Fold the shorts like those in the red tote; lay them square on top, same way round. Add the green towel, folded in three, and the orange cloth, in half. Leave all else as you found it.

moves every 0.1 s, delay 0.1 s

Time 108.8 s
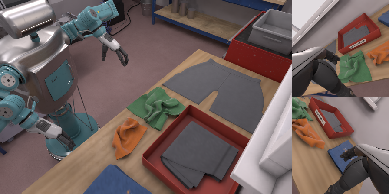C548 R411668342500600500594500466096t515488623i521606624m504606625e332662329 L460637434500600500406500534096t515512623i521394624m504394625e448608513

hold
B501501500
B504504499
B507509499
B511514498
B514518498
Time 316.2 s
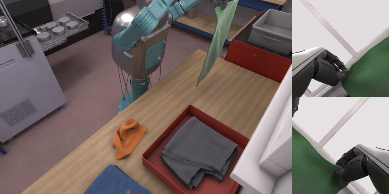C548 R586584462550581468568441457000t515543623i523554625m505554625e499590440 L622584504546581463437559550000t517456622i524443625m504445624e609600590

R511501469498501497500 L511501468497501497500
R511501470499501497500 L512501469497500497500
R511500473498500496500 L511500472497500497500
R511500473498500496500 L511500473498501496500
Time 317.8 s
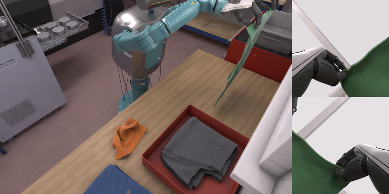C548 R606584417562567459556426463000t515543623i523554625m505554625e500605429 L642584458557567452448575542000t517456622i524443625m504445624e609602558

R518505473497500496500 L518506472498500497500
R516506473498500496500 L517506474498500497500
R515506476498500496500 L515506476497500497500i494518492
R514507478498500497500 L514507478497500497500
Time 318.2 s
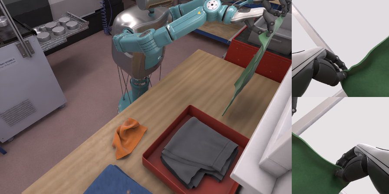C548 R613587405565563457552422465000t515543623i523554625m505554625e504609429 L649586446560563450452578540000t517456622i526444625m504445624e607605548

R512507481498500498500 L513507481498500497500
R510507484499500498500 L511507484498500497500
R507507489499500498500 L507507489
R504507493 L505508494
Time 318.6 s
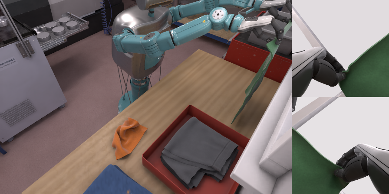C548 R618589397567560456550420467000t515543623i523554625m505554625e508612430 L655589438562559448455581537000t513456622i518443625m503445624e604609539

R501508498 L501508498
R498509501 L498509502
R495512503 L496512504e507502509
R493513504 L495513505
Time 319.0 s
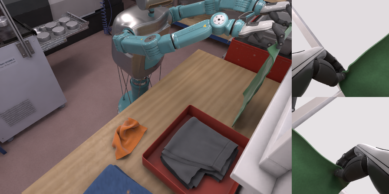C548 R619593396567559455549419467000t515543623i523554625m505554625e508615429 L655593436562558448455581537000t513456622i518443625m503445624e605611539

R492513506501500501500 L493512507501500501500
R491511507 L492512508
R490510509501500502500e488501492 L490510509501500502500
R488508510501500502500 L488508511502500502500
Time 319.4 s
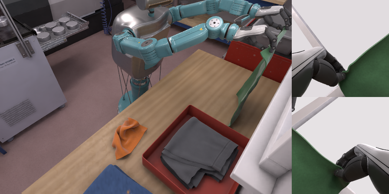C548 R616598398567560456550420467000t515543623i523554625m505554625e504618425 L652598439562559448455581537000t513456622i518443625m503445624e608612543

R485507513502501503500 L485506513503500503500e504495514
R482505516502500503500 L483505516503500503500
R480505517503500504500 L481506517503500504500
R480507516503500505500 L480507517503500504500
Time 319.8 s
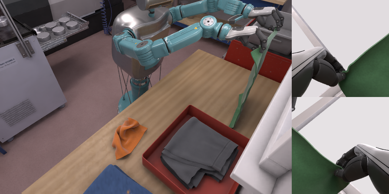C548 R610601404565563457552422465000t515543623i523554625m505554625e499617422 L646601444560562450452578540000t513456622i518443625m503445624e611611549

R481507517503500505500 L481507517504500504500
R480507517503500505500 L481508517504500504500t506478489
R481509516503500504500 L482510516503500504500e502496512
R483512515503500504500 L483512515503500504500e502497511
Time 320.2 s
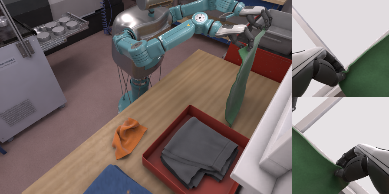C548 R602604411560568459557427462000t515543623i523554625m505554625e493617420 L638604452556568452448574544000t513456622i518443625m503445624e612611555

R483515514503500504500 L483514514503500504500e502498511
R483516514503500505500 L483516514504499504500
R483518514503500505500 L483518514504499504500i502520491
R483519514502500505500 L484519515503500504500
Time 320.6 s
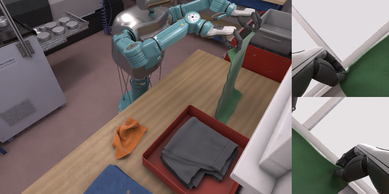C548 R595610418557573462561432459000t515543623i523554625m505554625e489617418 L631610458553573455444569546000t513456622i518443625m503445624e613610560

R484522514503500504500e489502496 L484522515503500504500
R484523514503500504500 L484523514504500504500
R483524514503500505500 L484524514504500504500
R484524513503500505500 L485523513503500504500
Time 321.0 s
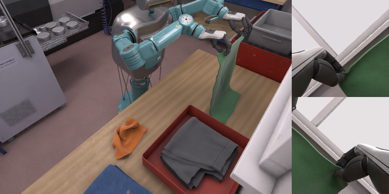C548 R588619424553578465564437456000t515543623i523554625m505554625e485619417 L624619465549577459441564549000t512456622i517443625m503445624e615612563

R491515508 L491516509502499503500
R497505503
L500501500501500501500
R500500500
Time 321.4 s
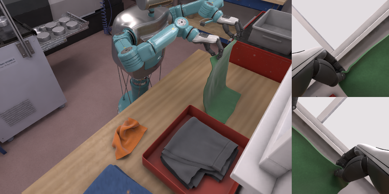C548 R583626428549581467567441455000t515543623i523554625m505554625e483620416 L620626468546580461438560551000t512456622i518443625m503445624e616614564

hold
L500499500
hold
hold
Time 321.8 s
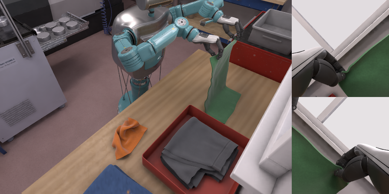C548 R583626428549581467567441455000t515543623i523554625m505554625e483620416 L620626468545580461438559551000t512456622i518443625m503445624e616614564

hold
hold
hold
hold
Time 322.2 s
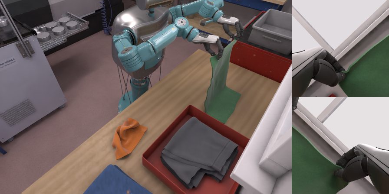C548 R583626428549581467567441455000t515543623i523554625m505554625e483620416 L620626468545580461438559551000t512456622i518443625m503445624e616614564

hold
hold
hold
hold
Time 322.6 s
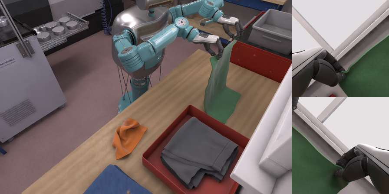C548 R583626428549581467567441455000t515543623i523554625m505554625e483620416 L620626468545580461438559551000t512456622i518443625m503445624e616614564

hold
hold
hold
hold
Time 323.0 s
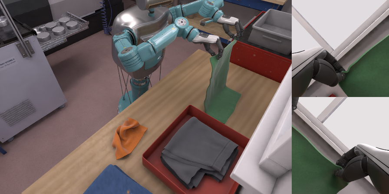C548 R583626428549581467567441455000t515543623i523554625m505554625e483620416 L620626468545580461438559551000t512456622i518443625m503445624e616614564

hold
hold
hold
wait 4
R493509507502500504500 L494510508503500504500e499497504
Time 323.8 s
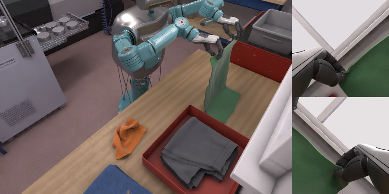C548 R583626428549581467567441455000t515543623i523554625m505554625e483620416 L620626468545580461438559551000t512456622i518443625m503445624e616614564

R487519513505500509500 L488519516506499507500
R484523517507499510500 L486523520507499509500
R485523517507499510500 L486524518508499509500
R486524516506500510500e501497501 L486524517508499510500
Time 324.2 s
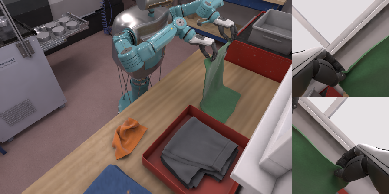C548 R578634434540588474573452452000t515543623i523554625m505554625e483621416 L615634475537587468433549555000t512456622i518443625m503445624e617614567

R486524515506500510500 L486523517508499509500
R486523516506499510500 L486523517507500509500
R487523515506500510500 L487524516507500509500
R488522514505500509500 L487523515507499509500
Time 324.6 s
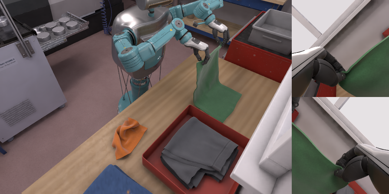C548 R572644441528594482579467448000t515543623i523554625m505554624e483621416 L608644482526594478427534559000t512456622i518443625m503445624e618616569

R488522514505499509500 L487522515507499508500
R487522514505499508500 L487523515506499508500e501503504
R486522514506500508500 L487523515506499508500
R486522514506500509500 L486522516507500508500
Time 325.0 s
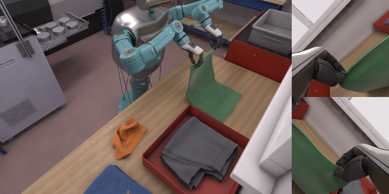C548 R567654447517598489582480447000t515543623i523554625m505554624e485623415 L603654489515598486423520561000t512456622i518443625m503445624e619618570

R486522515505499509500e503501501 L485522516507500508500t506477489
R486522515505499509500 L485522516506499507500
R486522514505499508500 L486522515506499507500
R488523512504499507500 L488523513506499507500
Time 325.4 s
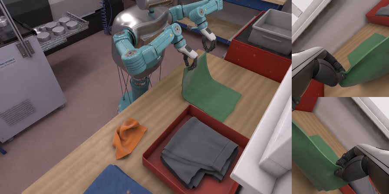C548 R560663454505600497584495447000t515543623i523554625m505554624e486624416 L596663496505600495422507562000t512456622i518443625m503445624e619620571

R491521510504500507500 L490522511505500507500
R493520508503500506500 L493520508504500506500
R496519505503500505500 L495519506503500504500
R498519502502500504500 L498518503503500503500
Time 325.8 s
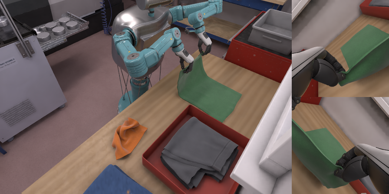C548 R557672458496600502585505447000t515543623i523554625m505554624e488628415 L592671500496600502421496561000t512456622i518443625m503445625e620624572

R501517500502500503500 L501517501503500503500
R502516500 L503516500
R502515499501500502500 L503516499501500502500
R502515499501500502500 L503516499501500502500
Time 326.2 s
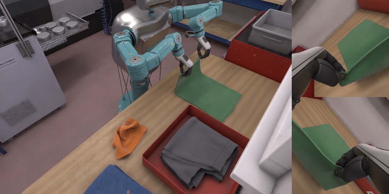C548 R557679458492600505584509447000t515544623i523554625m505554624e490632415 L592679501493600505421491561000t512457622i518443625m503445625e621628571

R503515498501500502500 L504516498501500502500
R505516496501499502500 L505516497502500501500
R507516494501500502500 L507516495502500501500
R511516491501500501500 L511515491501500502500
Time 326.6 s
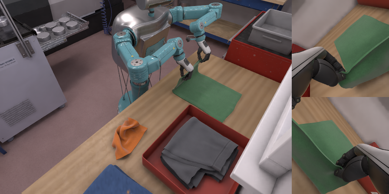C548 R558685457488599507584513448000t515544623i523554625m505554624e490636415 L593685500490599507422488561000t512457622i518443625m503445625e622632571

R514516489501500501500e502506500 L515516489501500502500e501506499
R517516485501500502500 L518516486501500502500
R517514485501500502500 L518514485501500501500
R511510490 L512509490
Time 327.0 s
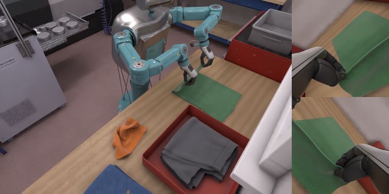C548 R564692453486599508584517448000t515544623i523554625m505554624e492639415 L599692495487599509422484560000t512457622i518443625m503444625e622636570

L505504496500500500500
hold
R500499499
hold
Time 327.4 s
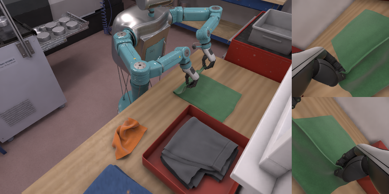C548 R566694451485599509584517448000t515544623i523554625m505554624e493640416 L601694493487599510422484560000t512457622i518443625m503444625e622637569

hold
hold
hold
hold
R509508495501500502500 L510507495501500501500
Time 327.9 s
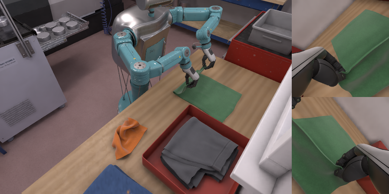C548 R566694451486599509584517448000t515544623i523554625m505554624e493640415 L601694493487599509422484560000t512457622i518443625m503444625e622637569

R517515490502501503500 L519515489502501502500
R519519488502502503500 L522520487503502503500
R517518489502501503500 L520518488502502503500
R515516490502501502500 L517516490502501502500
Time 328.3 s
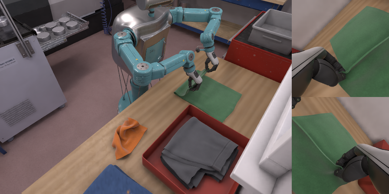C548 R571698448482598511582521447000t515544623i523554625m505554624e496643417 L607698490484598512423480561000t512457622i518443625m503444625e622640567

R514516492501501502500 L515515491502501502500
R512514492501501502500 L513514492
R510513494 L512512493501500501500
R508512494501500501500 L510511494501500501500e499502494
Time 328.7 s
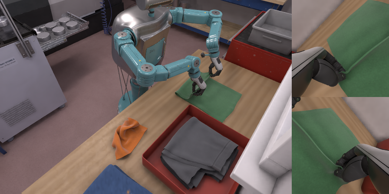C548 R577705444479597513581525446000t515544623i523554625m505554624e500646419 L613705485481597515425476562000t512457622i518443625m503444625e622643565

R508511494 L509511494
R507510495501500501500 L509510495500501501500
R506510496 L507510496
R505509497500501501500 L506508497501500500500
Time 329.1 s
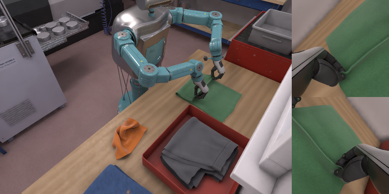C548 R580709442478596515580527447000t515544623i523554625m505554624e503649420 L616709483480597516426474562000t512457622i518443625m503444625e621645562

R504507497e503500502 L504507498501500500500
R502504498500500500500
L501502500
hold
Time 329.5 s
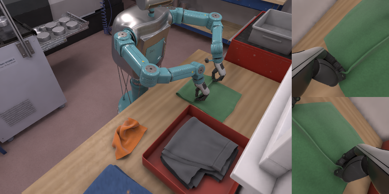C548 R582712441477596515580528446000t515544623i523554625m505554624e504649421 L618712482479596517426473562000t512457622i518443625m503444625e621646561

hold
hold
R501500499499500498500t503522489i496484492m500493496 L501500499498500498500t506479490i502518492m501508496
R502500499497500496500t501511495i497491496m500497498 L502500498497500496500t505490496i502510496m501503498
R503501498497500495500t501493500i499504499m500507500 L503500498496500496500t503508501i502496499m501494500
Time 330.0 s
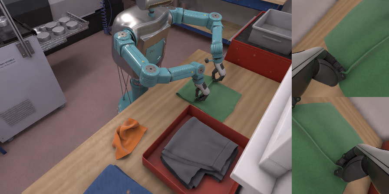C548 R582712441478596515580526446000t515544623i522555625m505554624e504649421 L618712482480597516426475562000t512457622i518443625m503444625e621646561

R503501498497500495500t501492502i500502500m500504501 L503500498496500495500t502508502i501498500m501497500
R503500498497500494500t501485502i499508500m500510502 L503500498496500495500t502515502i501492500m500492500
R503499499496500494500i500505501m500504502 L502500497496500495500t500510502i501494501m500495501
R503499499496500495500t500490500i500509500m500508500 L503500497496500495500t500510500i501491500m500491500
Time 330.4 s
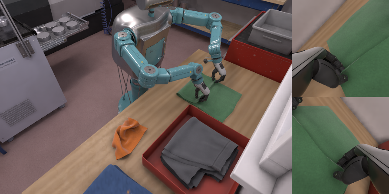C548 R583712440486598510582518445008t515536624i521559625m504559625e502650420 L620712481487599510424484563010t515465624i521440625m504439625e621647563

R503500498497500495500t500499500i500502500m500501500 L503499498496500495500t500502500i500498500m500498500
R503500498497500495500t500496500i500506500m500506500 L503499498496500495500t500506500i500494500m500494500
R503499498497500495500t500491500i500509500m500509500 L502499498497500496500t500510500i500491500m500491500
Rt500489500i500511500m500511500 L501500499498500497500
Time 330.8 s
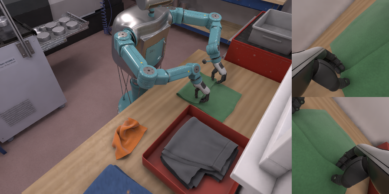C548 R585712439493600505583509444022t515528624i521565625m504565626e501651420 L621712479494600504423493564025t515473624i521433625m504433625e621647564

L501500500i500494500
hold
Ri500501500
hold
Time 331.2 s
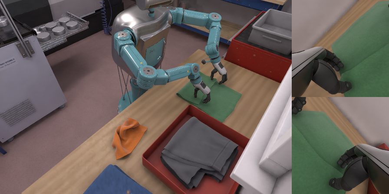C548 R585712438495600503583506444043t515518624i521576625m504576626e501651420 L622711479497600502423496564043t515482624i521424625m504424625e621648564

hold
hold
R500500499 L500501499
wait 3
R501491499t500501500i500499500m500499500 L501491499t500499500i500501500m500501500
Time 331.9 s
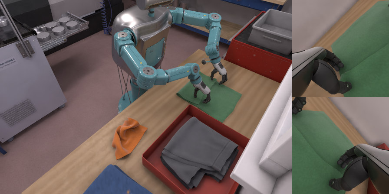C548 R585712438495600503583506444044t515517624i521576625m504576626e501651420 L622712479497600502423496564044t515483624i521424625m504424625e621648564

R503483497t500502500i500498500m500498500 L503483498t500498500i500502500m500502500e501488500
R505482496t500505500i500497500 L505481496t500495500i500503500m500501500
R507487494t500501500i500499500e503490501 L507487494t500499500i500501500m500501500
R511493489 L511493489500501500500t500495500i500503500m500502500
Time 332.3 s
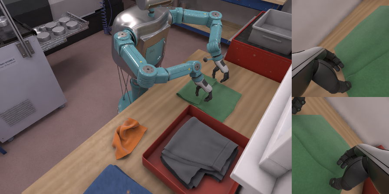C548 R587706437495600503583506444039t515520624i521574625m504574626e501649419 L623706477497600502423496564039t515480624i521426625m504425625e621645564

R515497482t500499500 L516498484500502500500t500501500i500499500m500501500
R520500474500501500500 L522500477500503500500i500499500
R524501468 L527500472
R527501464500501499500 L530500468500502500500
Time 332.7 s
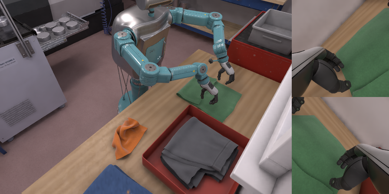C548 R594705428495600503582506444040t515520624i521574625m504574626e504647421 L631705470496600503425495566039t515480624i521426625m504427625e620644559

R528500462500501499500 L532501466500503500500
R527501462499501500500 L531500467
R525501466499501500500 L529501469499502499500
R521501473 L523501475499503499500
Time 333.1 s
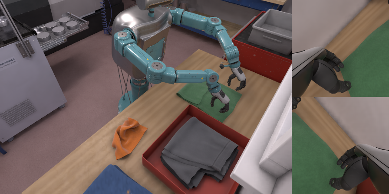C548 R604705412495600504582506443040t515520624i521574625m504574626e512649427 L643705456495600503427494568039t515480624i521426625m504426625e615646545

R516502480499501499500 L517502482
R510507487 L511506489500501499500
R507512493 L507512494
R505516496 L505515496
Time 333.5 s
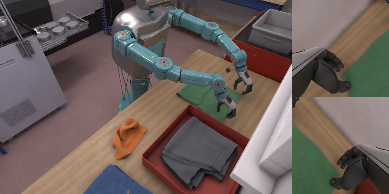C548 R610707405495600504581506442040t515520624i521574625m504574626e522650435 L649707449496600503429495570039t515480624i521426625m504426625e608649533

R503516498 L503516497
R501513499 L501513499
R501509500 L501509500
R501505500 L500506500
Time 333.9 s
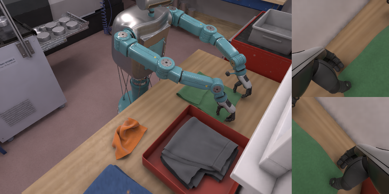C548 R611713404495600503581506442040t515520624i521574625m504574626e525653440 L651713448496600503429495570039t515480624i521426625m504426625e605652529

R500503500 L500504499
hold
L500500500
hold
